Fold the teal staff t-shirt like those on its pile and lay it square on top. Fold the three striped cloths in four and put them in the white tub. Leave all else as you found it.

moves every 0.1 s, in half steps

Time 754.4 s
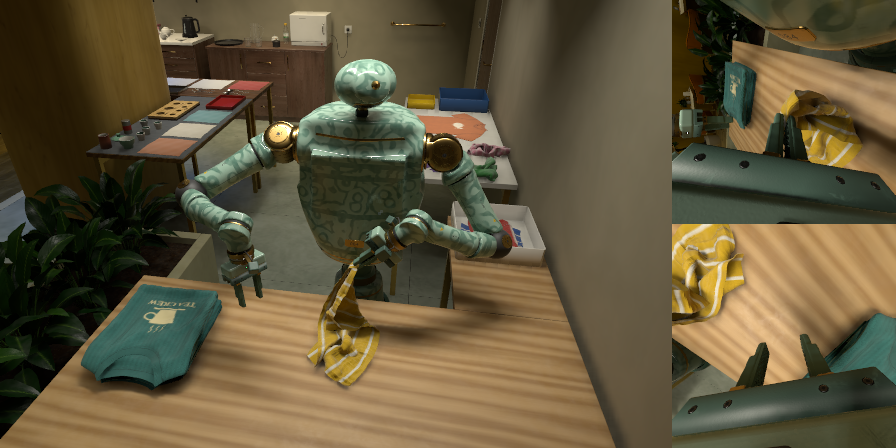C531 R443707492509599491427501432044e394658553 L516701523427568512567574490004e621689537

R523502479505514502500 L562576501496500484500e545484546
R521506480504516500500 L557578501497500481500e539482538
R521506480504516500497 L555578500497500481500e530482531
R524508481505516502500 L557578501498500479500e526486527
R524508481504514503500 L555576500498500479500
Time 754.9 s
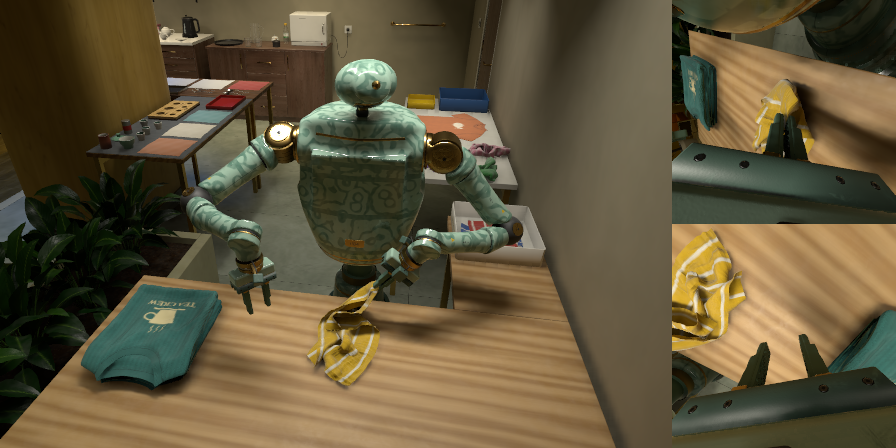C531 R449709486508600495418504443041e399659545 L531722523439579510578562488004e631684547

R524508481503514501500 L547570500496502480500
R525510482504516500500 L538562500497500481500
R526510484505516502500 L530554500498500483500
R526512484505516502500 L525550500496500484500
R526514484504514503500 L520542499497500486500
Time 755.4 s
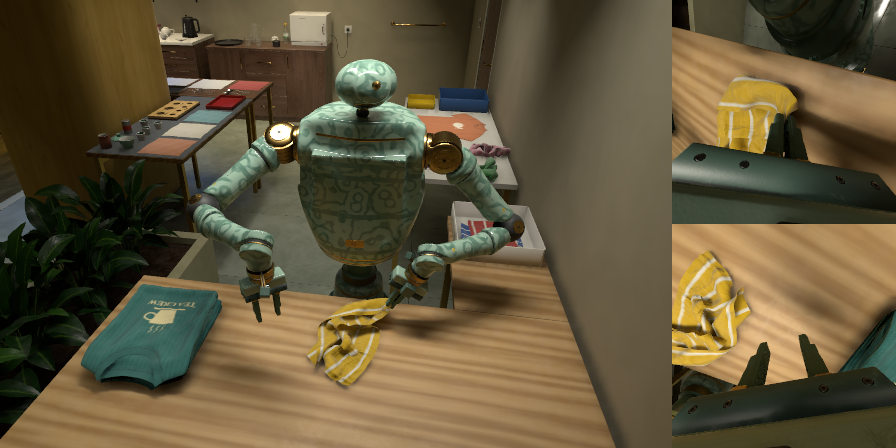C531 R455712481506600499410505456041e406661537 L541739523453588508587548486004e632684550

R526514484503514501497 L515536499498500488524
R526514484503516501500 L509520500498500492500
R526514486504516503500 L503506501498500496535
R526516486504514503500 Le496504505
R526518486505514502500 L500492500
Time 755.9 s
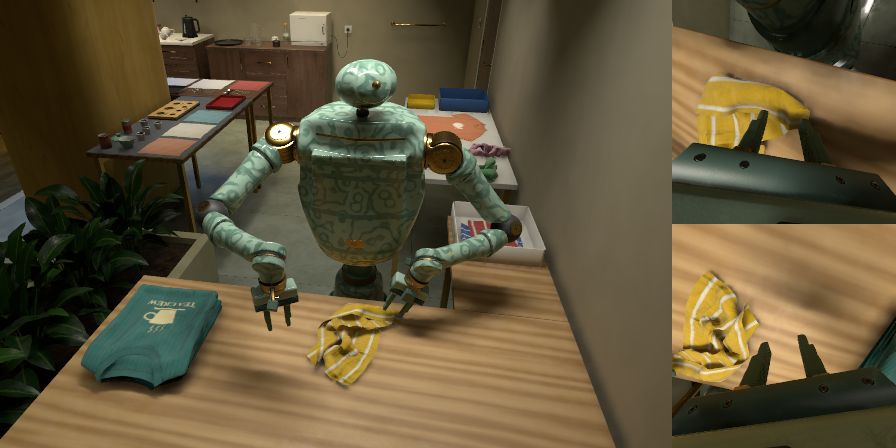C531 R462717477504600502405504469038e414663530 L543744523458591507589542485044e631686551

R527518488504516503500 L507464492499500494500
R527518488504516503497 L516436483500500487500
R528518489503516501500 L521422480499500485500
R530520488503516501500 L519422476498498483500e500482450
R529522491504514503500 L511440460500488484500e482494446
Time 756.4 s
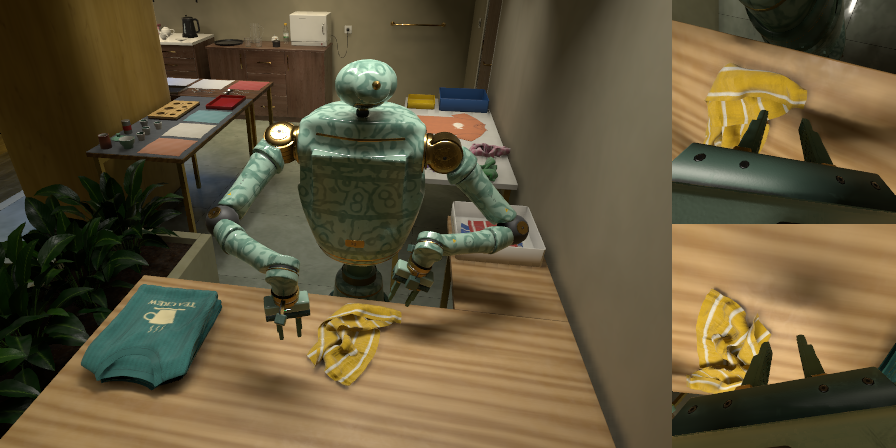C531 R470722473503600506401504484035e422664525 L547729518468595505593532485044e632682542

R529522491504514503500 L501462443504476482500
R530524488504516503500 L496472434505470484500
R530524488504516503500 L495472432505470484500
R532524492504514503500 L497472436505470484500
R528522494502514504500 L497474440503472485500
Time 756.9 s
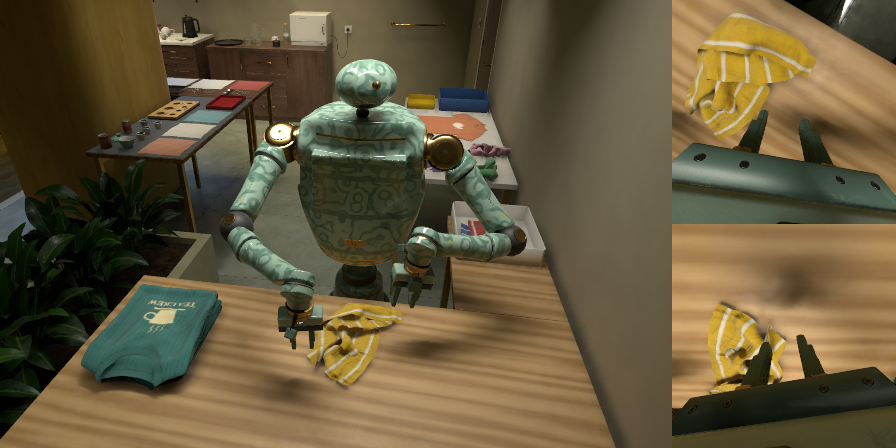C531 R478729470501599510400501498035e433666521 L547720501482598503598517511044e623680525

R519514497 L498482462502482490500
hold
R501498502500500500500
hold
hold
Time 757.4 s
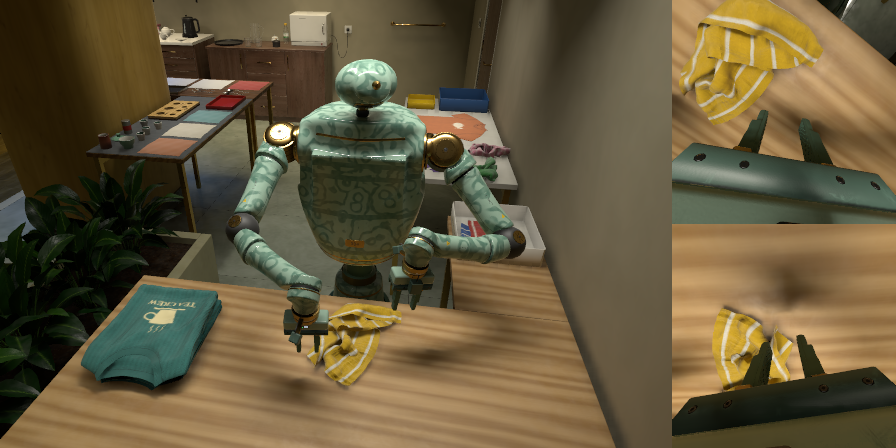C531 R481730470500599511400500502035e436667520 L547718497486599502597513519044e621678520

R513530502511506499493 L500500500
R523558508522512499491
R522564516524514498500
R515558519520514499500
R508552519511508499500
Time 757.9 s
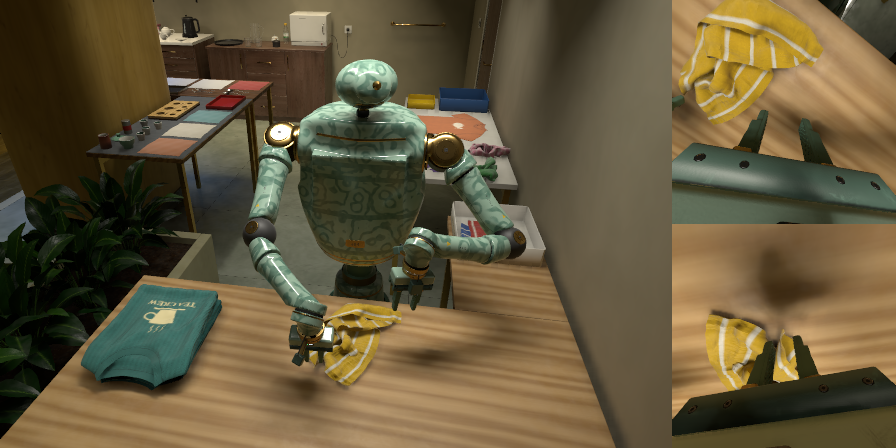C531 R485743472503596526401500512026e448670519 L547718496486599502597513519044e621678520

R504544516
R502528508
R501510502
hold
hold
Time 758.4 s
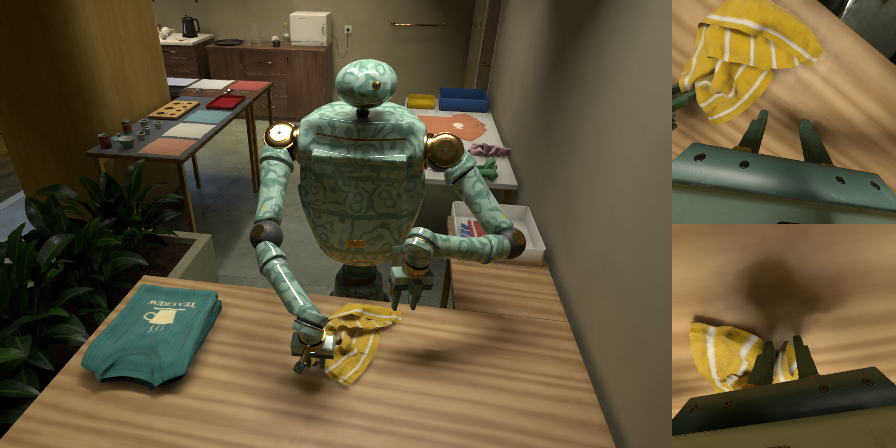C531 R485750474503596528401500512026e452673520 L547718497486599502597513518044e621678520

hold
R499500503500500500490
R498500505500500500474
R498500505
hold
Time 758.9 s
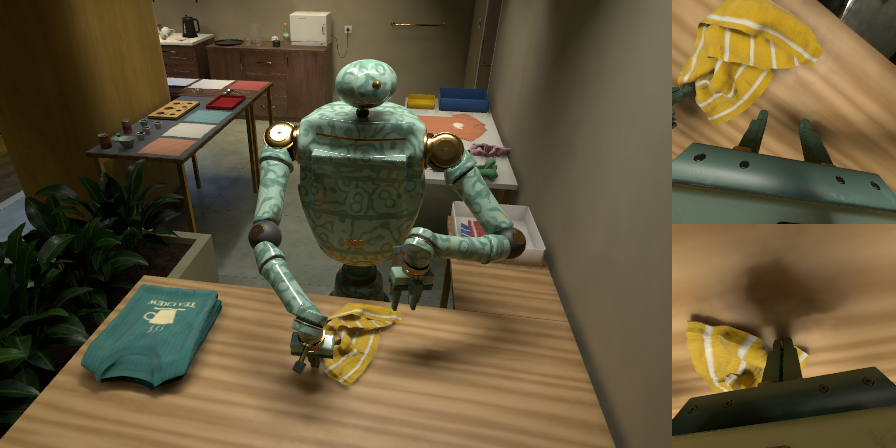C531 R485750475503596527401500513002e451673520 L547718497486599502597513519044e621678520

hold
hold
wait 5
R480474501489500501500 L488504482501492497500
R462452505478500501500 L475508461503482496500
R456456510479500491500 L467508454502480495500e455510474
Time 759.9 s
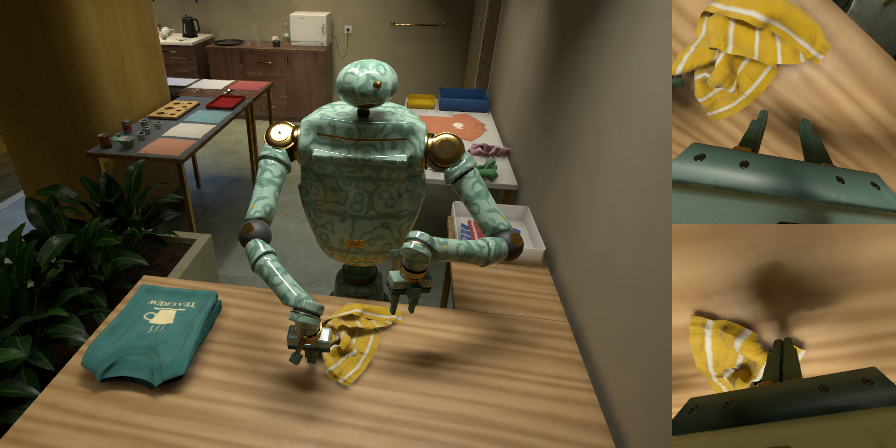C531 R482745475503598519401500512002e440673522 L544719493488599503596511525044e617679517

R460466510486500482500 L466510457500480496500
R466474509490500476500 L468512458500480496500
R469478510489500474500 L468512458500480496500
R468482508489498474500 L468514461500480496500
R466484509489498474500 L466514462500480496500
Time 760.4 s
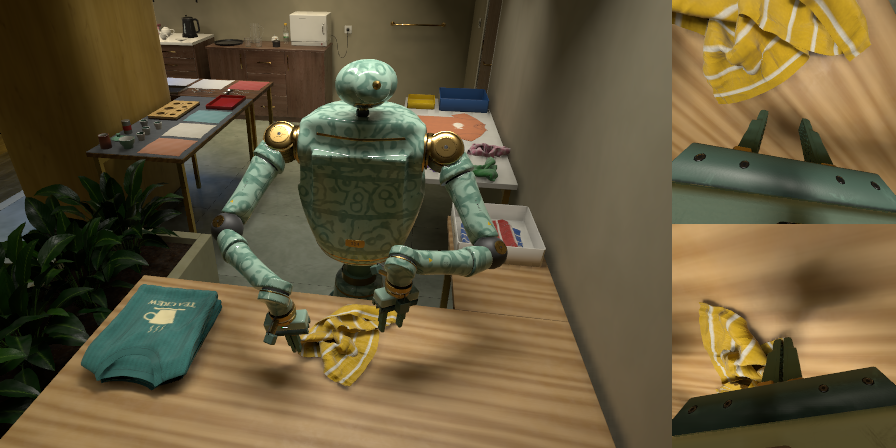C531 R472738478523597507403522510002e420674534 L535722481492600502590506542044e604680510

R469486510489498474500 L464516462500480496500
R469488510489498474500 L464516462500478496500
R470490512492496472500 L463518465500480496500
R468492512497494472500 L462518468498480496500
R466492513497494472500 L462520468498480496500e444506493
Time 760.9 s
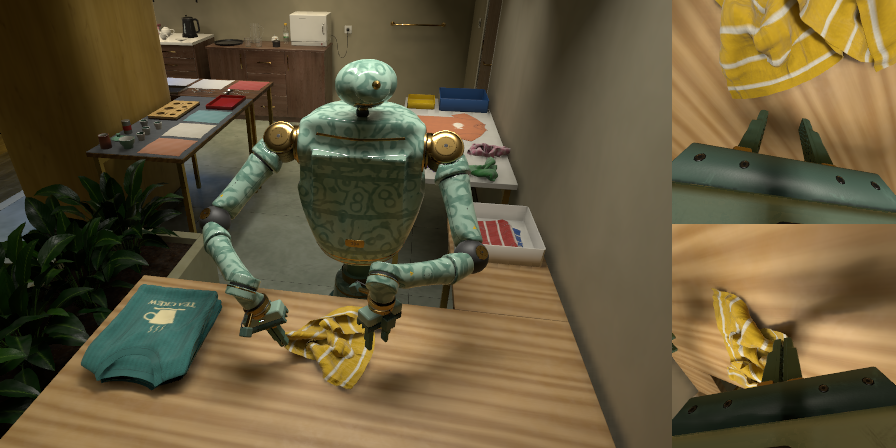C531 R463735481546589501411546505002e410675545 L525727471496600501581502559044e590680506

R466492513497494472500 L462522468497480495500
R468492512497494472500 L460524472497480495500
R471494513496494475500 L464522474498482496500
R482496509499496485500 L477512483499488498500
hold
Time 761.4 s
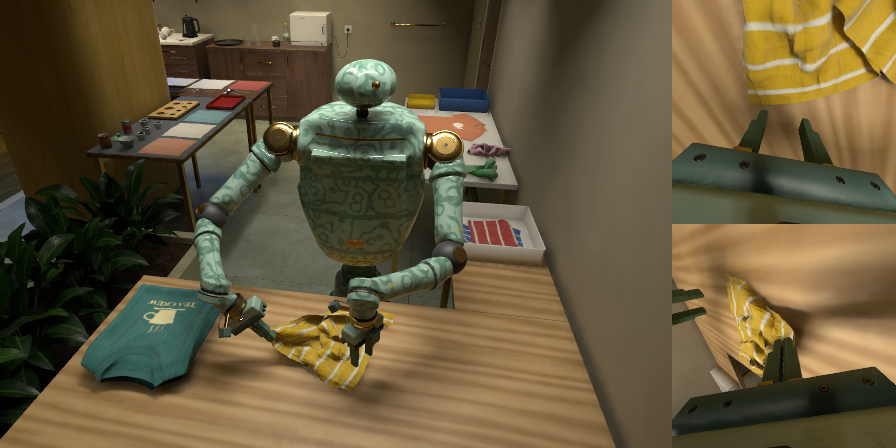C531 R456733484564577500423564499002e405675552 L516733464500600501570499571044e576680504

R500498500500500500500
hold
R501500502
R501500502
hold
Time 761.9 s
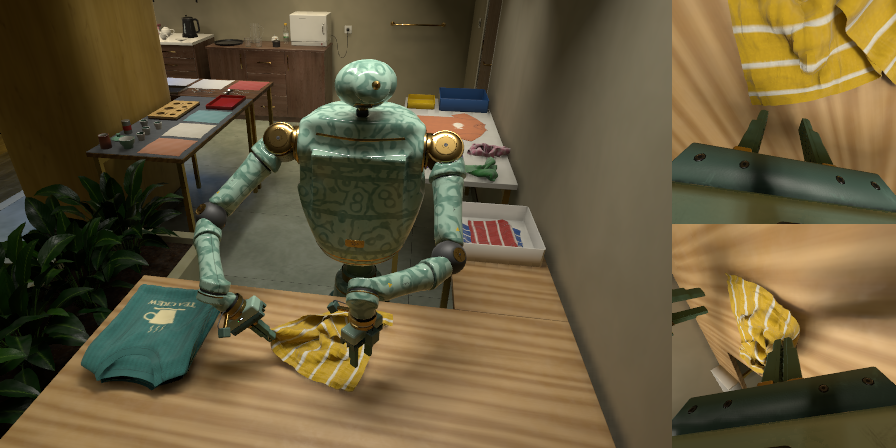C531 R456733484564577500423564499002e405675552 L516733464500600500570500571044e576680504

hold
hold
L489514492500488500500
L480528484500476500500
L476534481500472500500
L477536483498472501500
